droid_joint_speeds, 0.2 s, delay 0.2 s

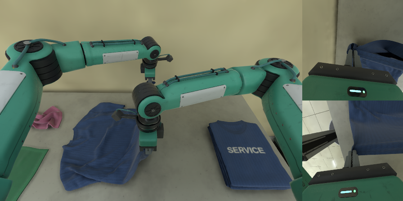R joints 89 18 -90 125 98 -87 17, 335 8 1084, -18 1 -98, 98 0 -18, 2. L joints 96 12 -102 73 87 -75 -28, 717 4 1081, 23 0 -97, -97 0 -23, 4. Torso joints 738. Base. Head 0 46. Camera 138 0 1530, 69 0 -72, 0 -100 0

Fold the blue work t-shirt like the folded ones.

[-0.14, 0.29, -0.17, 0.15, -0.25, 0.08, -0.13, 0.99, -0.10, -0.26, -0.14, -0.23, 0.00, 0.15, 0.06, 0.97, -0.002, 0.000, 0.000, 0.00, 0.00, 0.00]
